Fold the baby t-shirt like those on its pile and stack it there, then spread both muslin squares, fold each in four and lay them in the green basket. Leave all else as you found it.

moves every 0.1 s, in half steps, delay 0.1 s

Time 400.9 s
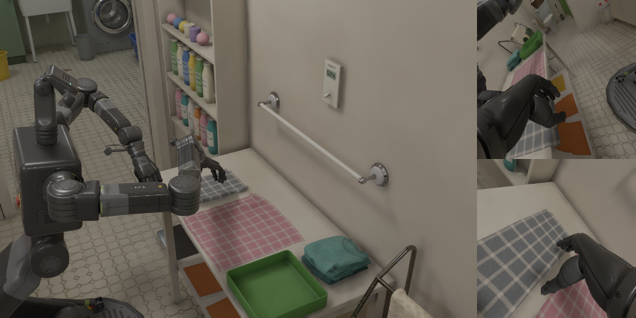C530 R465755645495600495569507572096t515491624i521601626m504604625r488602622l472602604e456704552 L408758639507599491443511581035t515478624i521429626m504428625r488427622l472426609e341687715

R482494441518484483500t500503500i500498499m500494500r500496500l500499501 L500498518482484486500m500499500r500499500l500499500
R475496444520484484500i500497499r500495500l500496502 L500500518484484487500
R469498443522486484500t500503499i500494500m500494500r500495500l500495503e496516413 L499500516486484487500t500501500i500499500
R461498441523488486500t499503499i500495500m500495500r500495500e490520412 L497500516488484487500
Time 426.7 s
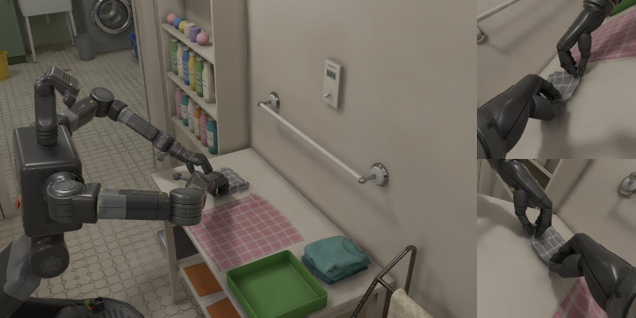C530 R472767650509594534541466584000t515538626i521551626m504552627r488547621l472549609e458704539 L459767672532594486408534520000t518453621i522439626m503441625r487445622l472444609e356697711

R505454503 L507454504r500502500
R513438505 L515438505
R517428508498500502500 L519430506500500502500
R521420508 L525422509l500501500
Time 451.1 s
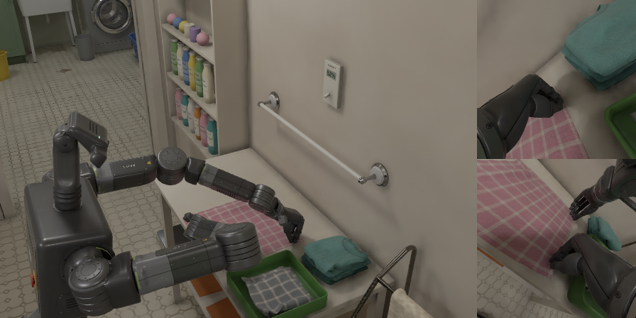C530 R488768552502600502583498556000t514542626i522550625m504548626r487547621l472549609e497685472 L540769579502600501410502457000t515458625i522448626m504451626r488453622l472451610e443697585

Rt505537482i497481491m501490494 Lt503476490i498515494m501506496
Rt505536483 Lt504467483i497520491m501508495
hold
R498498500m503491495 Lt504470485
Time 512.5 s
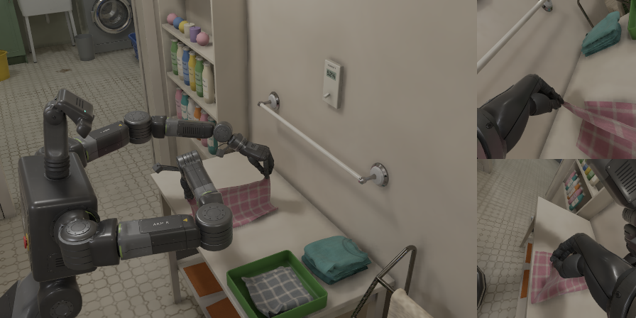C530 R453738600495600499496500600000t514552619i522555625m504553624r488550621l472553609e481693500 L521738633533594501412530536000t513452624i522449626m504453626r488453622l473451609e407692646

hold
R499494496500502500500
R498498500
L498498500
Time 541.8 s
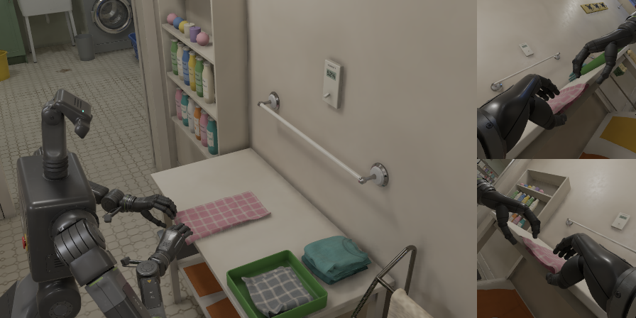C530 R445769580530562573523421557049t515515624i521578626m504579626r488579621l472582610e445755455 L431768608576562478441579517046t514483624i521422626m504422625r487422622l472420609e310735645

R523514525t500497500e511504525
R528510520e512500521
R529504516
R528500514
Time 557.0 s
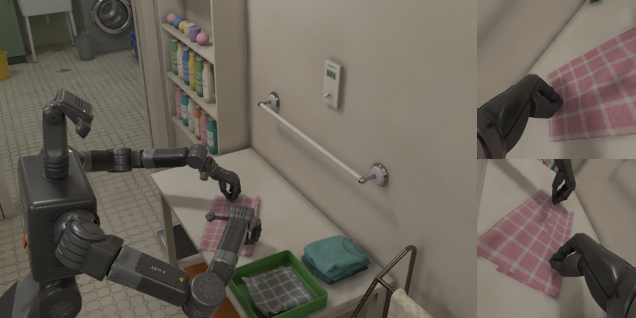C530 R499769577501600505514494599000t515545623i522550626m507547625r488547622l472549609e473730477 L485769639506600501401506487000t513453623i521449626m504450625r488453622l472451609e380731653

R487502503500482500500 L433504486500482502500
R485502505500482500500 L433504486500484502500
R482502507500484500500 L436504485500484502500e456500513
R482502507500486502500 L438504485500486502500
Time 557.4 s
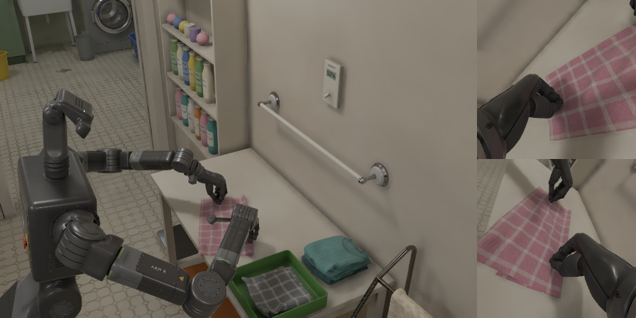C530 R498769578501600506503494600000t515545623i522550626m507546625r488547622l472549609e473730478 L474769637506600501403507477000t513453623i521449626m504450625r488453622l472451609e372733655

R480502506498486502500 L440504485500486502500
R480502506498486500500 L442504486500486502500
R480502508500488500500 L446504487500488502500
R480502508500488500500 L449504487500490502500
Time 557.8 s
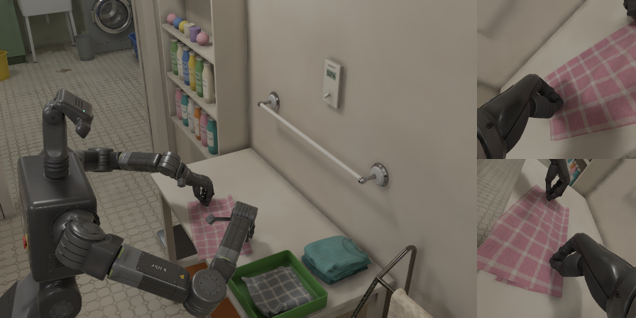C530 R494769580500600505492495600000t515545623i522550626m507546625r488547622l472549609e474730481 L461769634507600502406507466000t513453623i521449626m504450625r488453622l472451609e362733658

R480502508500490500500 L453504488499490504500
R482502508500490500500 L457504489499490504500
R484502507500492502500 L463504490500492502500
R487502505500494502500 L467504491500494502500
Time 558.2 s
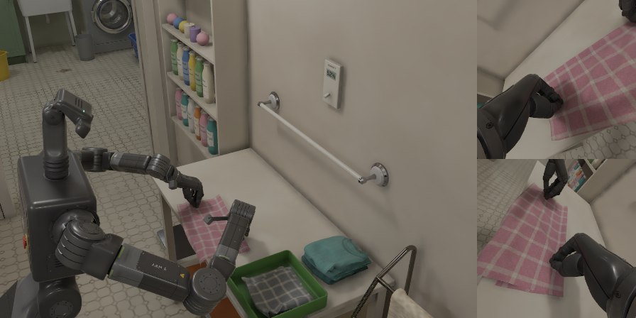C530 R491769581500600505486495599000t515545623i522550626m507546625r488547622l472549609e473730482 L453769632506600502408506460000t513453623i521449626m504450625r488453622l472451609e358732658

R487502505500494500500 L473504492502496502500
R487502503500494500500 L477504493502496502500
L483504494
R494502501 L488504498500498502500
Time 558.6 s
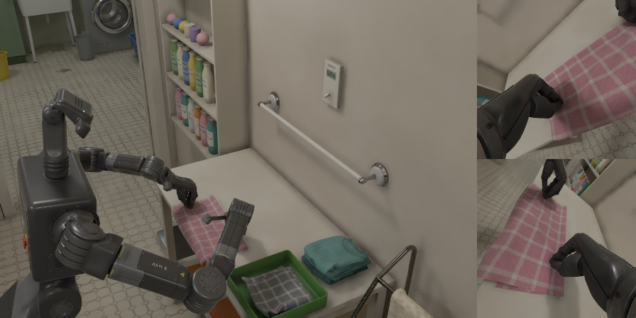C530 R489769583499600505481495598000t515545623i522550626m507546625r488547622l472549609e473730483 L447769631506600503410506457000t513453623i521449626m504450625r488453622l472451609e354732658

hold
hold
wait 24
R504502503
R509502506 L498504500
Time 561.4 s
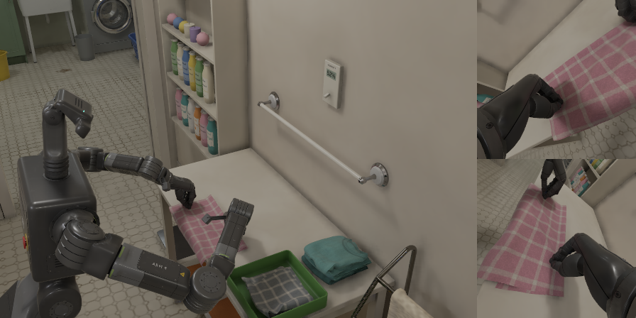C530 R488769583499600505481495598000t515545623i522550626m507546625r488547622l472549609e473730483 L447769630505600502410506456000t513453623i521449626m504450625r488453622l472451609e354732658

R511502506
R511502504
R510502502 L498504500
R506500501 L498502500
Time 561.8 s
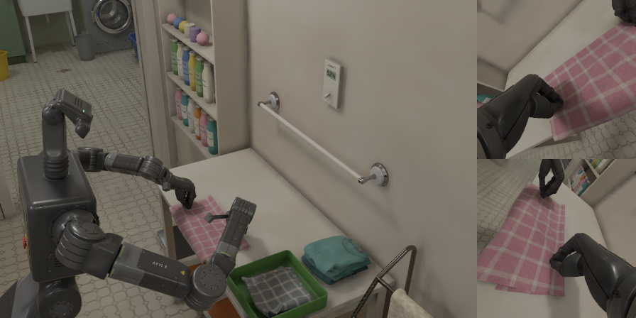C530 R490769584499600505481495598000t515545623i522550626m507546625r488547622l472549609e474730485 L447769630505600502410506456000t513453623i521449626m504450625r488453622l472451609e354732658

R502494500 L498496500
R498484500 L498486500
R496474499e509484498 L496474497
R495466495502500500500 L495468497500502498500t505475487
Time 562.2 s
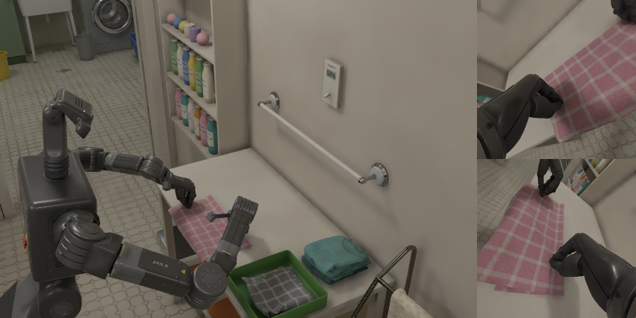C530 R491767584499600505481495598000t515545623i522550626m507547625r488547622l472549609e474728486 L447767631505600502410505456000t513453622i521449626m504450625r488453622l472451609e355732659

R490466490511506498500t502519491i498487494m497496497r500503500l500502500 L489470496500508488500t504483492i499512495m500504498r500497500l500498500
R483470482519512498500t501507497i499495498m497501499r500504500l500504500 L482474496503516478500t503496499i500502499m500500499r500495500l499495500
R469472471523514499500t500491501i499506500m499508500r501506499l500511500 L473478494503520474500t502511502i500493500m500493501r500488501l499489500
R460470465523514499500t501494501i500501499m500505500r500504500l500504500 L466478495501522474500t501507501i500495501m500496501r500495500l500495500
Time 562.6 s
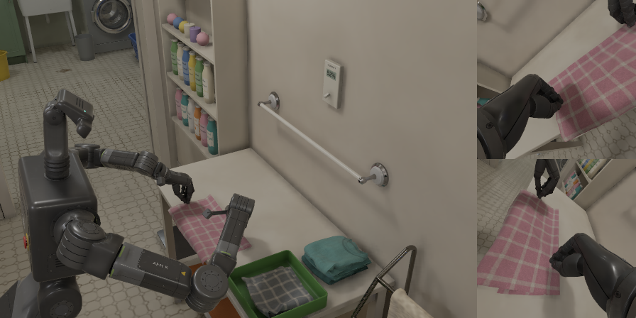C530 R489761582501599514486486598000t514546623i522552626m504549625r488550621l472552609e474729476 L445762630515599503408515463000t514455623i521447626m504449625r488449622l472448609e345727661

R453472460523514497500t500489501i500509501m499510501r500508500l500507500 L462480494501522474500t500511501i500493500m500493501r500493500l501493500
R452476457525516497500t500495501i500503500m499504500r499505501l500502500 L460482496502520472500t500504500i500499499m500498500r500498499l501498500
R450482457525516499500t500492501i500507500m500507500r500508500l500507500 L460488496502520472500t500507501i500495499m500493500r500493500l500493500
R452490457525514499500t501497501i500501499m500502500r500503500l500503500 L462492494502522472500t501502501i500499500m500498500r500498500l500497500
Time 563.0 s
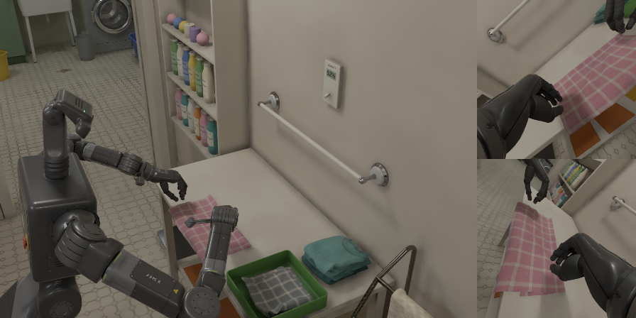C530 R481756576505596528495472596006t514537624i521558626m504557626r488557621l472559609e469732464 L439758629532595501408531476007t514464624i521442626m504442625r487442622l472440609e331719662

R451498459525514499500t501493500i500506500m500507500r500507500l500507500 L464498495502522472500t500507500i500493500m500493500r500493500l500493500
R453504462527516497500t500499500i500501500m500501500r500501500l500501500 L466502495501520474500t500501500i500499500m500499500r500499500l500499500
R456506466525516497500t500494500i500506500m500506500r500506500l500505500 L471504494503518478500t500506500i500494500m500494500r500494500l500494500
R461506471521514498500t500493500i500507500m500507500r500507500l500507500 L475504495502516482500t500507500i500493500m500494500r500494500l500493500
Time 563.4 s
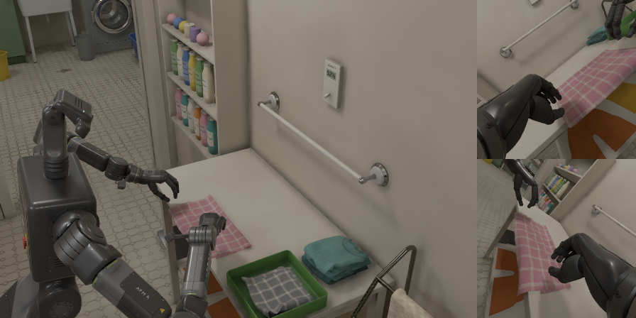C530 R471755568510589545505455589017t515531625i521563626m504563625r487563622l472565609e459736448 L432757629550587496414549490018t515470625i521437626m504437625r487436622l472434609e319704661

R463508474519512498500t500499500i499500500m500501500r500501500l500501500 L477506495502514482500t501500500i500500499m501500500r500500499l501500500
R463512472521512498500t500497500i500503500m500503500r500503500l500503500 L477508495502516482500t500503500i500497500m500497500r500497500l500498500
R463514472523514499500t500494500i500506500m500505500r500505500l500505500 L477508495502516480500t500505500i500495500m500495500r500495500l500495500
R464514474523514499500t500497500i500503500m500502500r500503500l500503500 L477510495503518478500t500503500i500497500m500497500r500497500l500497500
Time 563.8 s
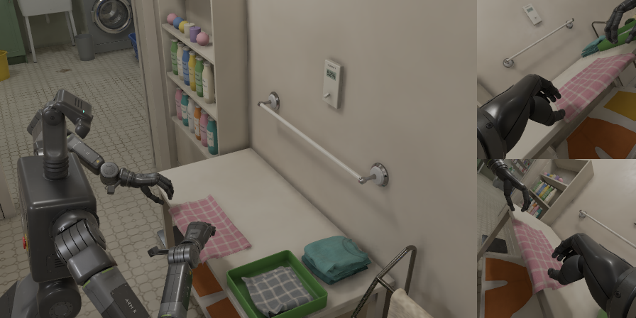C530 R462756562517580558513440579026t515526625i521567626m504568625r487568622l472570609e441745437 L426759627561579491421561502026t515474625i521432625m504432625r487432621l472430609e317696661

R468516477525516497500t500494500i500506500m500506500r500506500l500506500 L478512496501520474500t500506500i500494500m500494500r500494500l500494500
R476520479525516497500t500498500i500502500m500502500r500502500l500502500 L482514496501520476500t500502500i500498500m500498500r500498500l500498500
R483522484519512498500t500494500i500506500m500506500r500505500l501506500 L487516495500516482500t500506500i500495500m500495500r500495500l500495500
R490524490513508499500t500498500i500501500m500502500r500501500l501502500 L493516496500510488500t500502500i500499500m500498500r500498500l500498500
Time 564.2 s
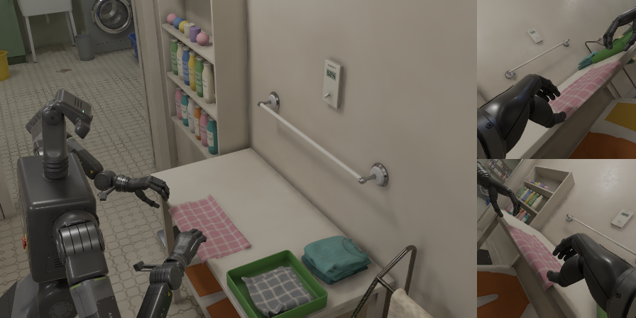C530 R457759558524569568520428567037t515521625i521573626m504573625r487574622l472575609e424752434 L423761627571569484432572511037t515479625i521427625m504427626r487426621l472424610e317697661

R495526493508506500500t500495500i500504500m500504500r500504500l500504500 L496518497502506492500t500505500i500496500m500496500r500496500l500496500
R497526493506504499500t500497500 L498520498501506494500t500503500
R499514496l500502500
hold
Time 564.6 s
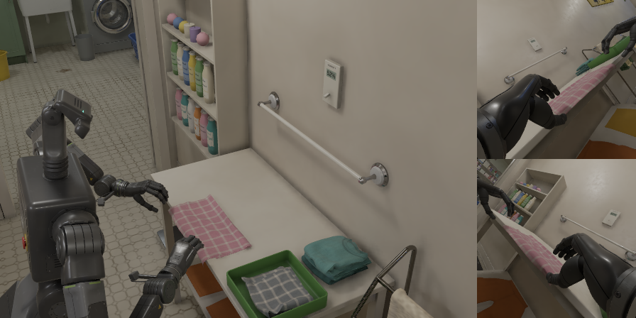C530 R455764557528564572522423560046t515517625i521577626m504577626r487577622l472580609e414755433 L421765626574564480438577515046t515484625i521423625m504423626r487422621l472420610e316703660

Le505492503
hold
L502498500
Le505494503
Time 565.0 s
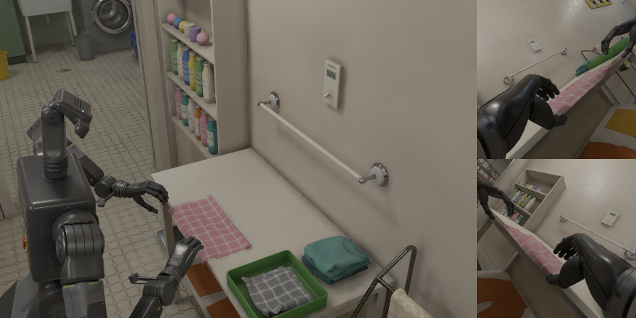C530 R455764556528564572522423560047t515516625i521578626m504578626r487578622l473580609e413755433 L421765626575563480439577516047t515484625i521422625m504422626r487422621l472420610e317703661

R500504500502502500500t500498500i500501500m500502500r500502500l500502500 L500504500t500502500i500498500m500498500r500498500l500498500
R498516498504504501500 L502512500501502496500e513508505
R498524498506504501500i500501500l500501500 L498520498499504494500e517514506
R500516498
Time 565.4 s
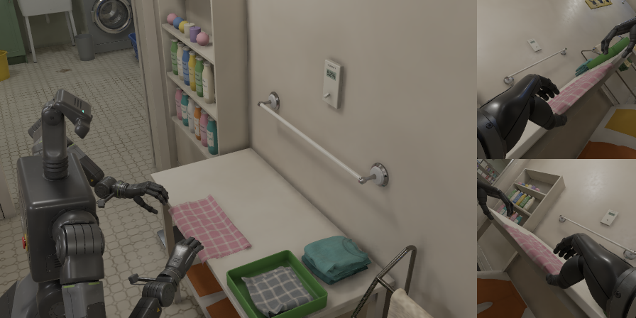C530 R455766556529563572523422558050t515514625i521579626m504579626r487580622l472582609e409756434 L421767626575562479440578516050t514486625i521421625m504421626r487420621l472418610e320704662

L500504500500502500500
hold
hold
hold
